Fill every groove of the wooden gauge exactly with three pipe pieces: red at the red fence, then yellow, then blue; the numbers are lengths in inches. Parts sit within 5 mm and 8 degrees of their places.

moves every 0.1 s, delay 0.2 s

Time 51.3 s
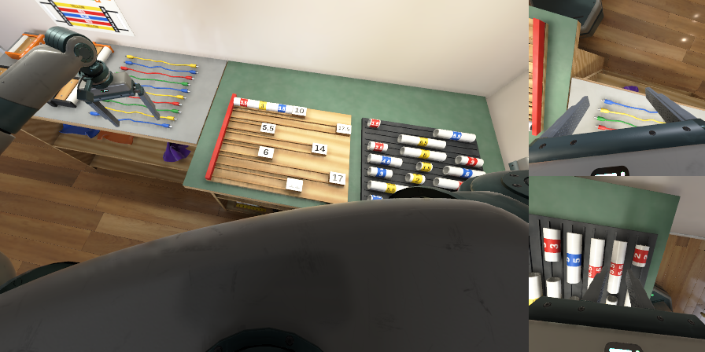C568 R677667298500600500482500402042e662529252 L387650364500600500402500479128e355582285 E488568

hold
hold
R500508499
R500517500
R499524500
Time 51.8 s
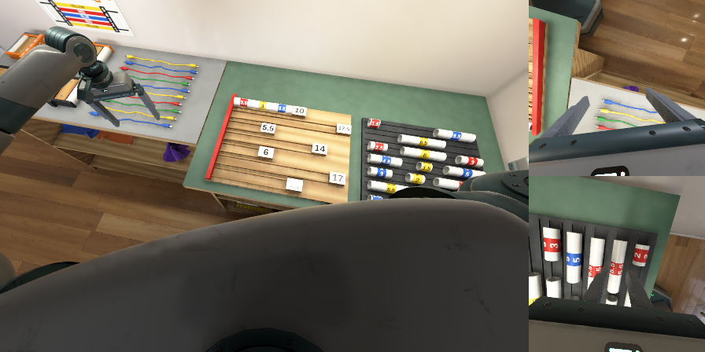C568 R677667298500600500481500402042e662529252 L387650364500600500402500479128e355582285 E488568

R500525500
R499520499
R500514499
R500507498
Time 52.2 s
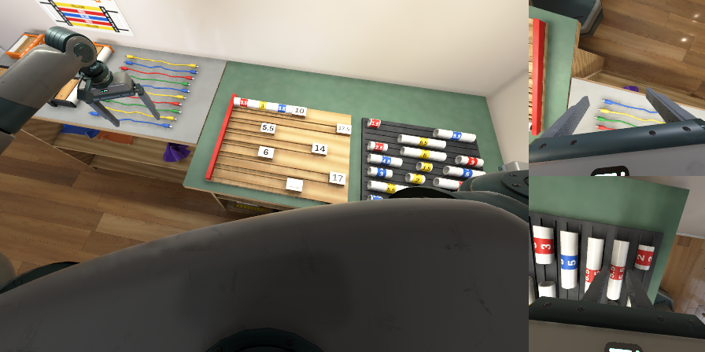C568 R677675298500600500482500402042e662535257 L387650364500600500402500479128e355582285 E488568

hold
hold
R499499499500500500480
hold
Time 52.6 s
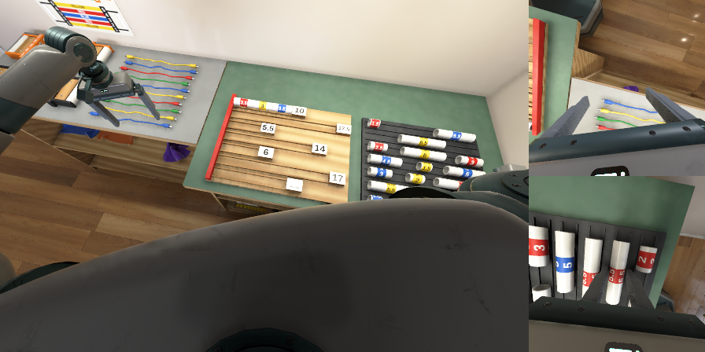C568 R677678298500600500481500402042e662536259 L386649364500600500402500479128e355582285 E488568

hold
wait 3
R499487499
R497474501e499486482
R485461506
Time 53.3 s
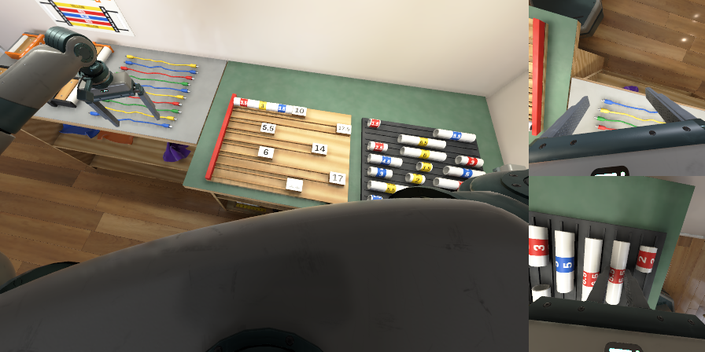C568 R677677298500600500482500402032e662536259 L386650364500600500402500479128e355582285 E488568

R469458513
R452467521
R442479527500501500500
R437491530
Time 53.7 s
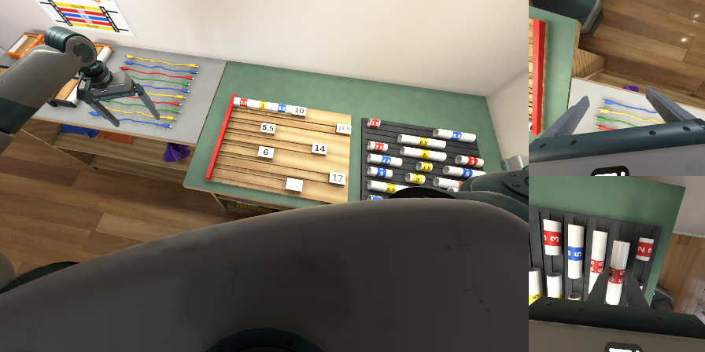C568 R669665302500600500481500402032e661528253 L386649364500600500402500479128e355582285 E488568

R435497532
R434499531
R433499531
R433498530
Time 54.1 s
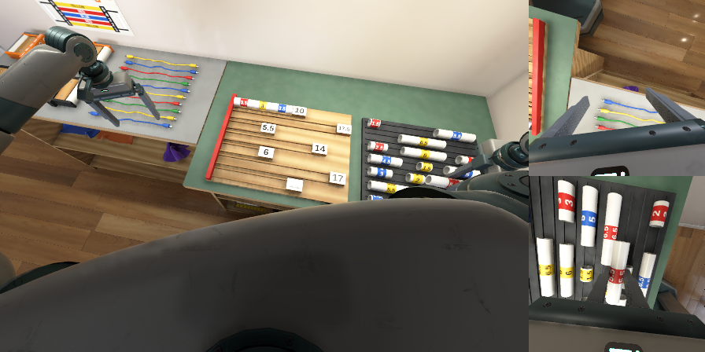C568 R648663312501600499481500402032e662531258 L387649364500600500402500479128e355582285 E488568

R433498531
R433498531
R434499531
R434499530
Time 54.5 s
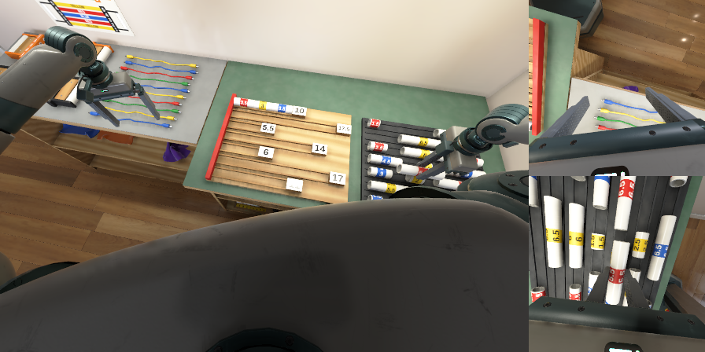C568 R626663323500600500481500402032e662540269 L387649364500600500402500479128e355582285 E488568

R434499530
R434499531
R434499531e481539551
R434499531e475537555
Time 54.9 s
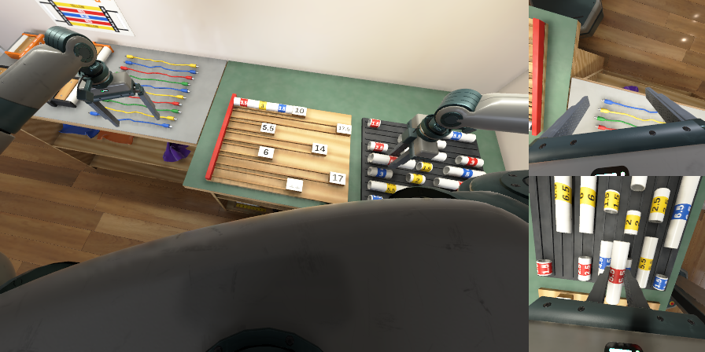C568 R605663333500600500481500402032e658553283 L387649364500600500402500479128e355582284 E488568

R433498531
R433498530
R433498530501500500500
R434499530
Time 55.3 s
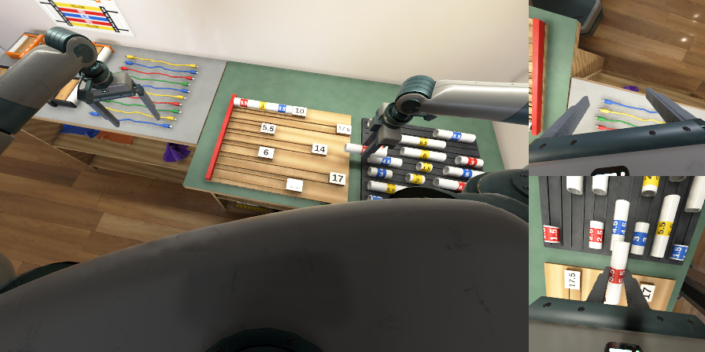C568 R583663343500600499481500402032e650565301 L387650363500600500402500479128e355582284 E488568

R434499531
R434499531e451525552
R434498531e447521551
R434498530
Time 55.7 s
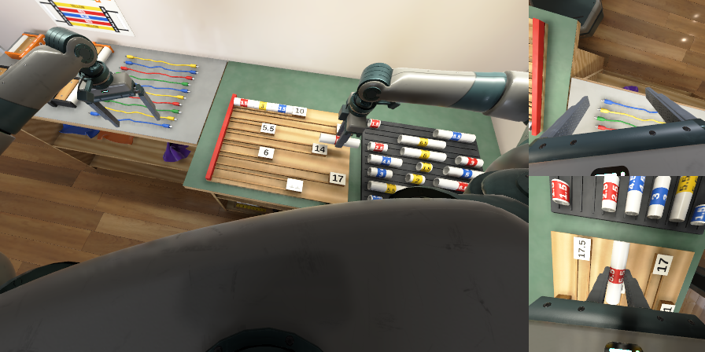C568 R561663354500600500481500402032e635576318 L387650363500600500402500479128e355582284 E488568

R434498530
R434499530
R435499531
R435499531
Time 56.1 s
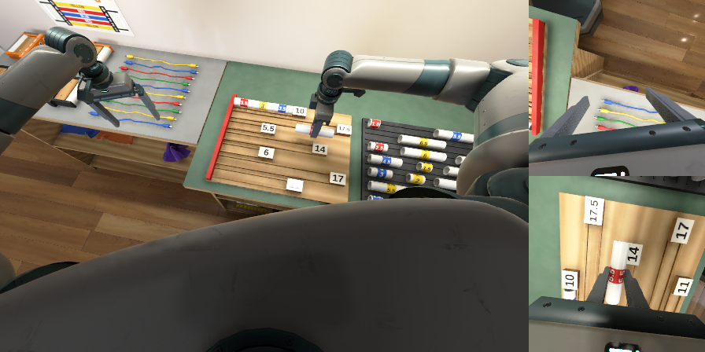C568 R540663364501600500480500402032e617582333 L387650363500600500402500479128e355582284 E488568

R435498531
R434498531
R434498530
R435499530e430501523
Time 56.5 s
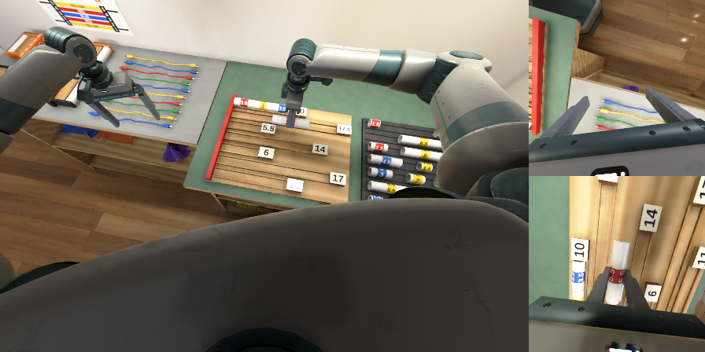C568 R518663375501600499481500402032e596585343 L387650363500600500402500479128e356582284 E488568

R435500530
R436503530
R439506529
R450508524
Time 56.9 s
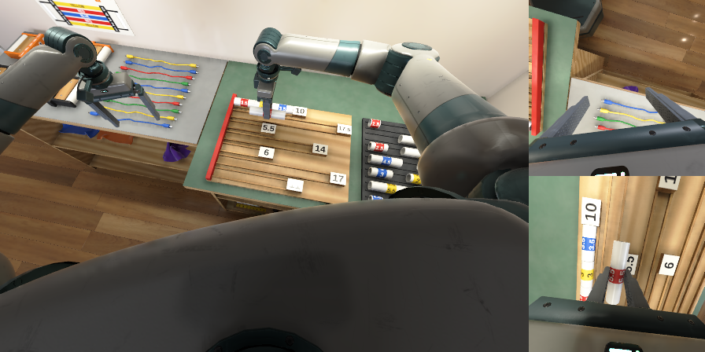C568 R496664385501600499481499402032e573586350 L387650363500600500402500479128e356582284 E488568

R463509518
R479506510
hold
hold
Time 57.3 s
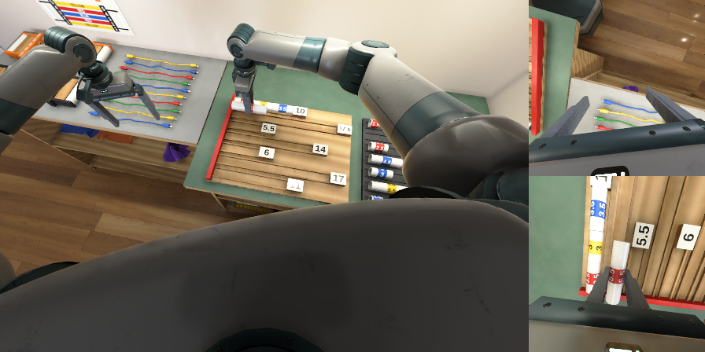C568 R482667392501600500481500402032e556586351 L387650363500600500402500479128e356582283 E488568

hold
hold
hold
hold
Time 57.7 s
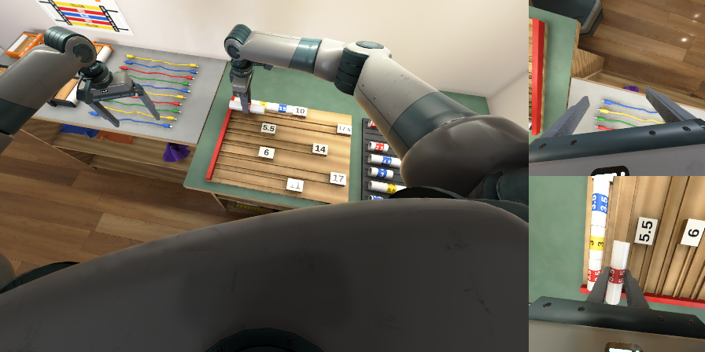C568 R481667392500600500481500402032e555587351 L387650363500600500402500479128e356582283 E488568

hold
R503499500
hold
hold
hold
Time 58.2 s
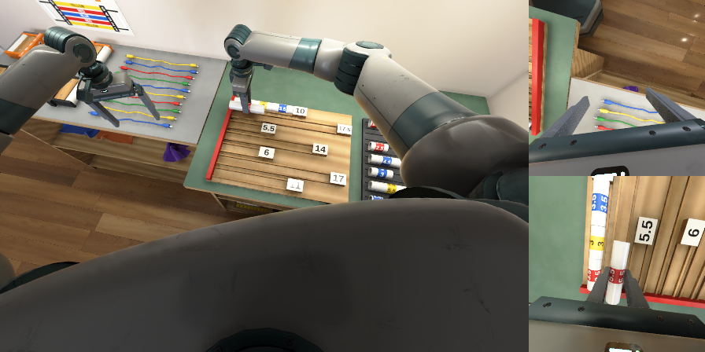C568 R481667393500600500481500402032e555587351 L387650363500600500402500479128e356582283 E488568

hold
R502507499
R502514499
R501521499
R500522499
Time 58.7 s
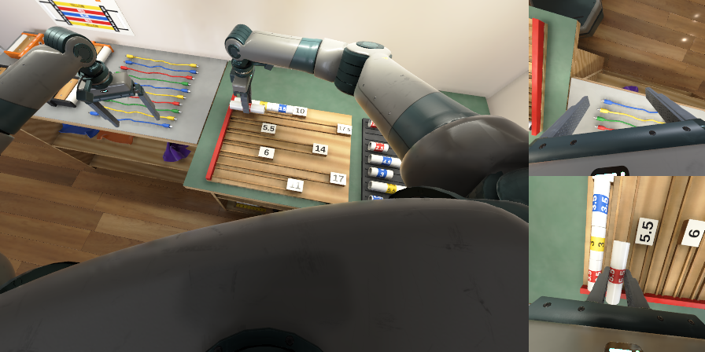C568 R482668393500600500481500402032e555588351 L387650363500600500402500479128e356582284 E488568

R499519500
R499515500
R500510500
R501506499500500500510
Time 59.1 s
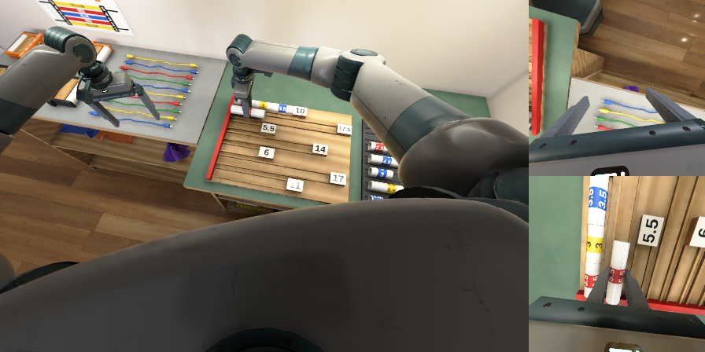C568 R481675393500600500481500402032e553591349 L387650363500600500402500479128e356582283 E488568

R501502499
hold
hold
hold
